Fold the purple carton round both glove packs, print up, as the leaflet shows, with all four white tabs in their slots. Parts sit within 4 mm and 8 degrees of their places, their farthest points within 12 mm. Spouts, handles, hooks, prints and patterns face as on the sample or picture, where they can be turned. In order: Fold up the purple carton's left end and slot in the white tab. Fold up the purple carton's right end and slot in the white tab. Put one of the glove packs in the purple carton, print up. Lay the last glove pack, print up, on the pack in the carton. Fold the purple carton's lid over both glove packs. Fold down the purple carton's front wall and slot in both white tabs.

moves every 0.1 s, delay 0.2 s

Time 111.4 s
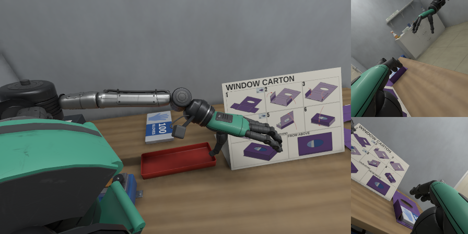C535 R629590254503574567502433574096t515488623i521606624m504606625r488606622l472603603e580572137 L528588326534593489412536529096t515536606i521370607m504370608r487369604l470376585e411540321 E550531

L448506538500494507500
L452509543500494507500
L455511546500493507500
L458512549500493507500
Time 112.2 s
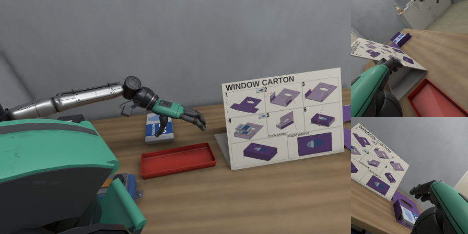C535 R629590254503574567502433574096t515488623i521606624m504606625r488606622l472603603e580572137 L492595359520598493403521514096t515536606i521370607m504370608r487369604l470376585e402540311 E550531

L469514551500493507500
L473515550500493507500
L477516549500493506500
L481516549500493506500
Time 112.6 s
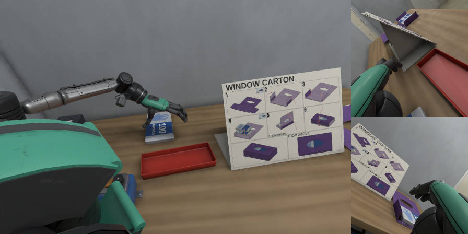C535 R629590254503574567502433574096t515488623i521606624m504606625r488606622l472603603e580572137 L478601380512599493401512503096t515536606i521370607m504370608r487369604l470376585e409540318 E550531

L484515547500493505500
L489512537500495504500
L493508525500497503500
L497504513500498502500
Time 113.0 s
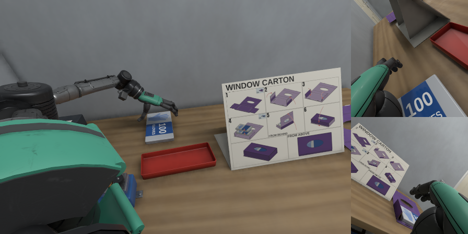C535 R629590254503574567502433574096t515488623i521606624m504606625r488606622l472603603e580572137 L470608399505600493400505493096t515536606i521370607m504370608r487369604l470376585e421541328 E550531

hold
hold
hold
hold
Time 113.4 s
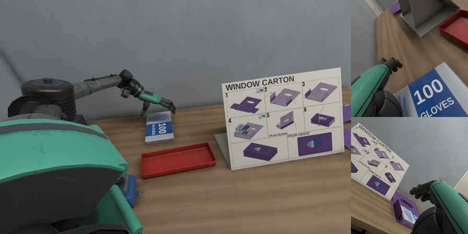C535 R629590254503574567502433574096t515488623i521606624m504606625r488606622l472603603e580572137 L469609404503600492400503491096t515536606i521370607m504370608r487369604l470376585e424542331 E550531

hold
L501500500
hold
hold
hold
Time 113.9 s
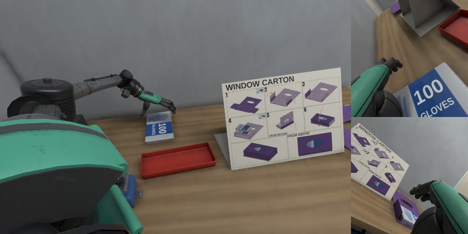C535 R629590254503574567502433574096t515488623i521606624m504606625r488606622l472603603e580572137 L469609404503600493400503491096t515536606i521370607m504370608r487369604l470376585e424542331 E550531

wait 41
L500504499t500499500r500503503l500501501
L499509499t500496503i500502502m500501501r500505505l501503503
L499518498501500501500t500498502m500502502r500501501
L499524499t500497504i500505504m500505504r500502502
L500525499t500498503m500504504r500502501
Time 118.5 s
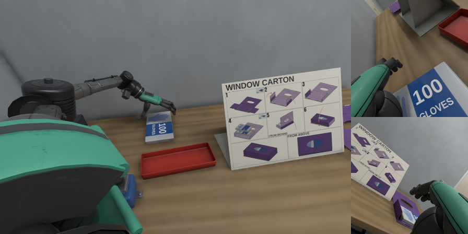C535 R629590254503574567502433574096t515488623i521606624m504606625r488606622l472603603e580572137 L469613404503600493400502491096t515534608i521372608m504370609r487373608l471381590e424543331 E550531

L499521500t500496502i500503502m500501500
L500515500t500500501m500501501
L500509500t500498501i500501501r500505504l500501501
L500504500t500493504i500504502m500503502
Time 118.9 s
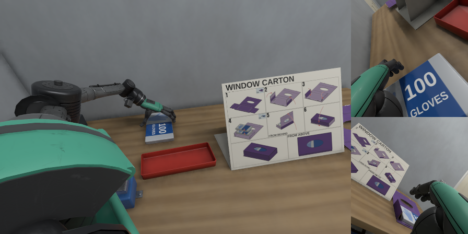C535 R629590254503574567502433574096t515488623i521606624m504606625r488606622l472603603e580572137 L469621403503600493400502491096t515531611i521376611m504374611r488375609l471382591e427545332 E550531

Lt500497502i500503503m500504503r500503503l500505505
Lt500494505i500508507m500509507r500506505l500509507
Lt500493505i500509507m500511508r500511507l500511508
Lm500512508r500513508l500510507
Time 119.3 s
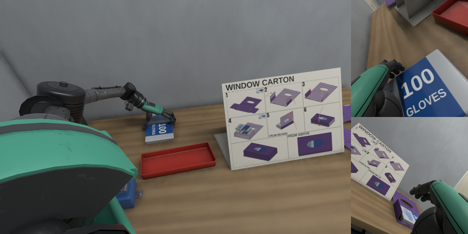C535 R629590254503574567502433574096t515488623i521606624m504606625r488606622l472603603e580572137 L469623404503600494400502491096t515526615i521379615m504379616r488380614l472388597e427545332 E550531

Lt499499501i500504502m500499499r500502501l500496497
Lt499492503i500506502m500499497r500502501
Lt499483506i500508503m500500498r500500499
Lt500483505i500510503m500504500r500504501
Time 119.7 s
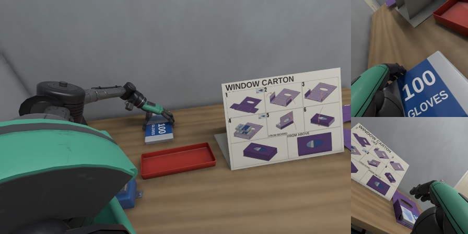C535 R629590254503574567502433574096t515488623i521606624m504606625r488606622l472603603e580572137 L469623404503600494400503491096t516524617i521384618m504383619r487385617l472392600e427545333 E550531

Lt500483505i500515506m500509504l500501501
Lt500483505l500504503
hold
Lt499482505i500513505l500504503
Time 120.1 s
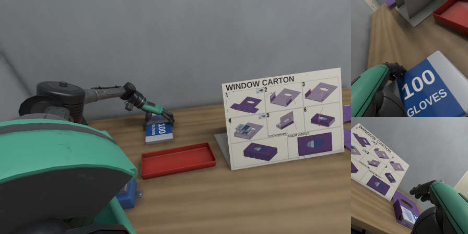C535 R629590254503574567502433574096t515488623i521606624m504606625r488606622l472603603e580572137 L469622404503600494400503491096t516519619i521387620m504387621r487387618l472392599e427545333 E550531

Lm500505502
Lt500482504i500513504m500506502
Lt500483504i500514505m500507503l500501501
hold
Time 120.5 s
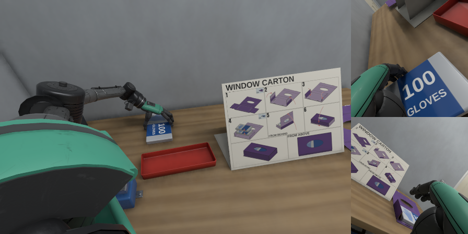C535 R629590254503574567502433574096t515488623i521606624m504606625r488606622l472603603e580572137 L469622404504600494400503491096t515514621i521389621m504389622r487388618l472396603e427545333 E550531

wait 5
Li499513504m500506501r500501501
L500501500t500486502i499514504m500509502l500501500
L500496500t500485503i499515505l500502501
L500488500r500502501
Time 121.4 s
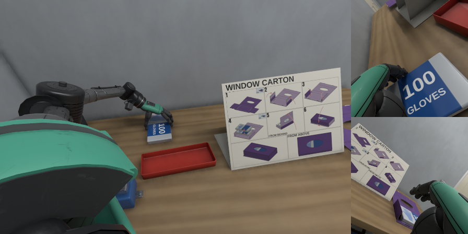C535 R629590254503574567502433574096t515488623i521606624m504606625r488606622l472603603e580572137 L469622404504600494400503491096t515511622i521390622m504391623r488389619l472397603e427545333 E550531

L501476499
L502465495500501500500
L507461482500502500500t500483503m501505501r500502501
L513464468500503500500
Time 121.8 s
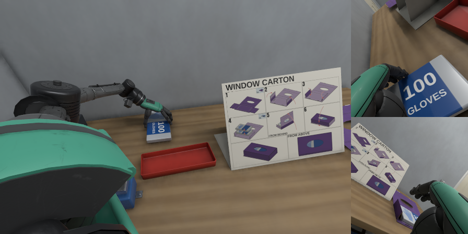C535 R629590254503574567502433574096t515488623i521606624m504606625r488606622l472603603e580572137 L469616403503600494400502491096t515512622i520392623m503393624r488391620l472398604e423543330 E550531

Re500501500 L518470455500504500500e466498473
L521476447499504500500t501484503i500512504m500506501r500502501e468502471
L523479442499505500500
L523480441499505500500
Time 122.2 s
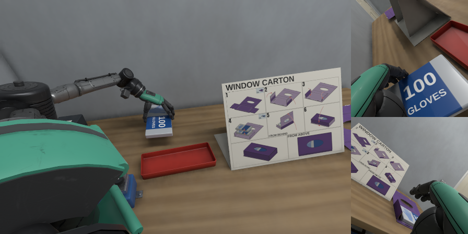C535 R629590254503574567502433574096t515488623i521606624m504606625r488606622l472603603e580572137 L475601386502600494400502496096t515512622i521392623m504393625r488392621l472399604e410541320 E550531

L523480441499505500500r500503501
L523480442499505499500
L524479442499505499500i499511503r500506502
L524480442499505500500e489501484
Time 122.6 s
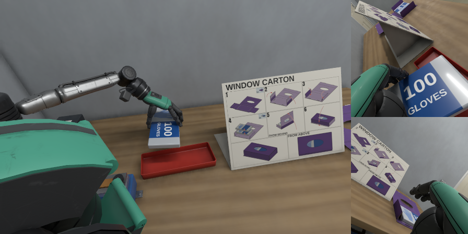C535 R629590254503574567502433574096t515488623i521606624m504606625r488606622l472603603e580572137 L483594366501600494400501502096t516512622i521392624m504393625r488393621l472399604e402540310 E550531

L527481443499505500500e495502491
L530482444499505499500e499500497
L536486447498505500500t498483503i500508503m501503500r500503501e506498509
L543487453499506500500e512496521
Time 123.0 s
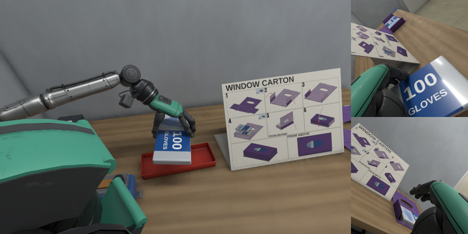C535 R629590254503575567502433574096t515488623i521606624m504606625r488606622l472603603e580572137 L495585340501600494400501510096t516513622i520394624m504395625r487395622l472399604e399540305 E550531

L550494460499506500500e525499536
L555498468499505499500
L560502475499504499500i500507502m500504500r500505501
L562507480499503499500
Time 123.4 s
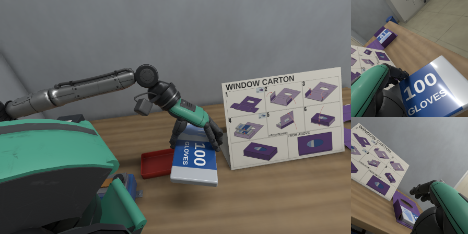C535 R629590254503574567502433574096t515488623i521606624m504606625r488606622l472603603e580573137 L514582323500600494401501517096t515513622i521394624m504394625r487395622l472399604e408540318 E550531

L563512484
L562516487
L560520490500498499500
L557522492500497499500
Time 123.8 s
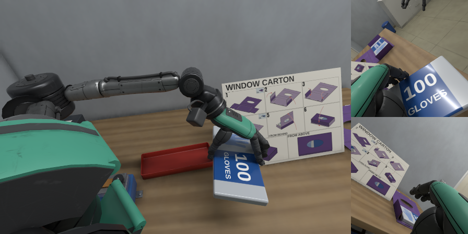C535 R629590254503574567502433574096t515488623i521606624m504606625r488606622l472603603e580572137 L539587315500600493402501520096t516513622i521394624m504394625r487395622l472399604e432540335 E550531

L545519495
L531513497500498499500
L515506500
hold
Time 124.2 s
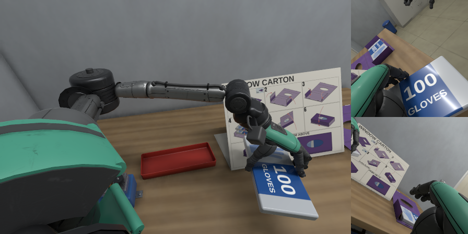C535 R629590254503574567502433574096t515488623i521606624m504606625r488606622l472603603e579572137 L556594313500600493402501518096t516513622i521394624m504394625r487395622l472399604e451543341 E550531

hold
hold
L500500500
hold
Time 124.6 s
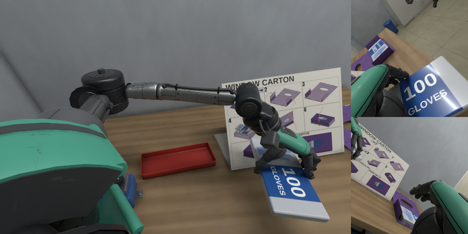C535 R629590254503574567502433574096t515488623i521606624m504606625r488606622l472603603e580573137 L559595313501600493401502516096t516513622i521394624m504394625r487395622l472399604e453543341 E550531

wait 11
E498501
E483505
E454512
E418521
E387529
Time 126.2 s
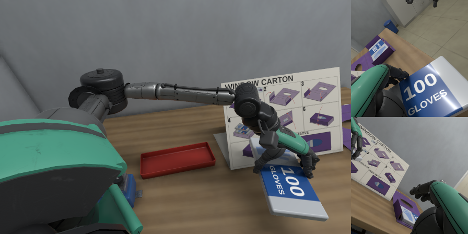C536 R627590262499574567498433574096t515488623i521606624m504606625r488606622l472603603e585572142 L554594316501600493401502511096t516513622i521394624m504394625r487395622l472399604e447542338 E547532

E368534
E365535
E379532
E408524
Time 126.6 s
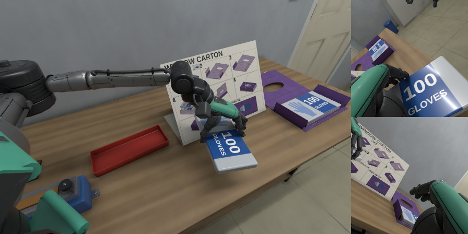C544 R602587312472574561468433567096t515488623i521606624m504606625r488606622l472603603e612569185 L514591332504600494405502470096t516513622i521394624m504394625r487395622l472399604e406540308 E523538

E445515
hold
hold
Lt498484502m499503500r501506501
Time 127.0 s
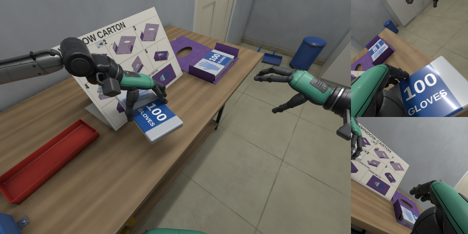C550 R565585344452574546446433551096t515488623i521606624m504606625r488606622l472603603e620567230 L475589331506600496422502437096t516513622i521394624m504394625r487395622l472399604e383537269 E501544

hold
hold
hold
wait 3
B500498501
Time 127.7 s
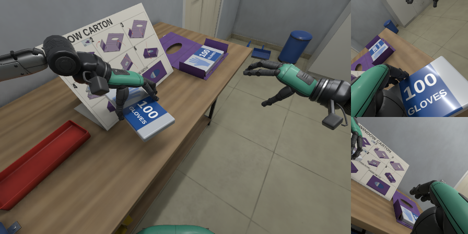C551 R563585346451574545445433550096t515488623i521606624m504606625r488606622l472603603e620567232 L473589330506600496424502435096t515512622i520394624m503394624r487395622l472399604e383537267 E500544

B501495504
B502491507
B503487510
B504482513
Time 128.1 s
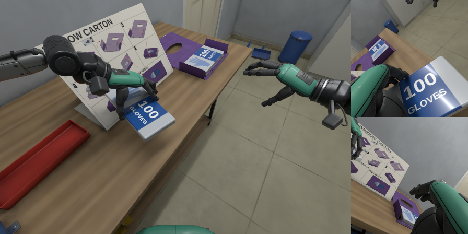C551 R563584346451574545445433550096t515488623i521606624m504606625r488606622l472603603e621567233 L473589330506600496424502435096t516510623i520393623m503393624r487394622l472399604e384537267 E500544

Lt497488502i500508503m501505501 B505478517
B506474520
B507470522
B508466525
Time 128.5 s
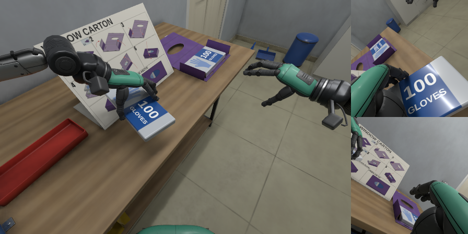C551 R563585346451574545445433550096t515488623i521606624m504606625r488606622l472603603e621567234 L473589330506600496424502435096t516510623i520393624m503393624r487394622l472399604e384537267 E500544

B508463529
B509459532
B510456534
B512452536
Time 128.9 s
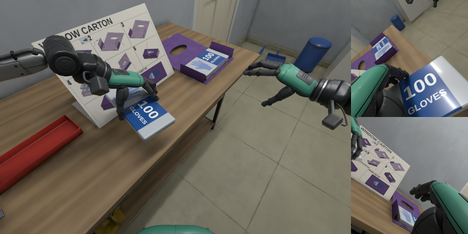C551 R563585346451574545445433550096t515488623i521606624m504606625r488606622l472603603e622567234 L473589330506600496424502435096t515511623i521393624m504393624r488394622l472399604e384537266 E500544

B513449539
B514445542
B514443544
B515440546
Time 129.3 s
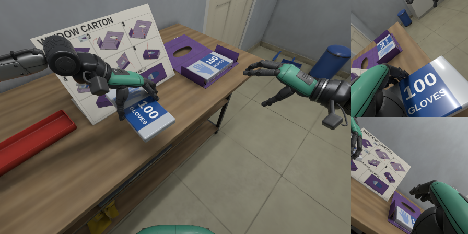C551 R563585346451574545445433550096t515488623i521606624m504606625r488606622l472603603e620567232 L473589330506600496424502435096t515511623i521392623m504393624r487394622l472399604e383537267 E500544

B515437548
B516435550
B517433552
B518431553
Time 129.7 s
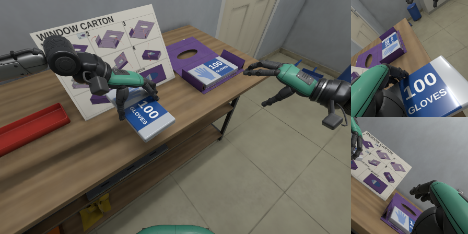C551 R563584346451574545445433550096t515488623i521606624m504606625r488606622l472603603e623567235 L473589330506600496424502435096t515511623i521392623m504393624r488394622l472399604e386537266 E500544

B518429554
B519428555
B519426557
B519425558
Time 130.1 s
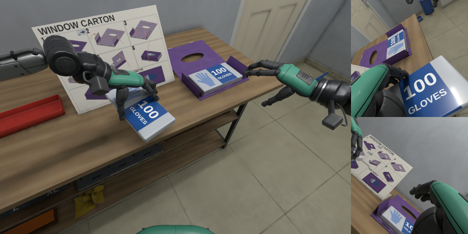C551 R563585346451574545445433550096t515488623i521606624m504606625r488606622l472603603e623567236 L473589330506600496424502435096t515511623i521392623m504393624r488394622l472399604e386537266 E500544

B519424558
B520424558
Lt499487501i500510503m500504500r500507502 B521424559
B521423560
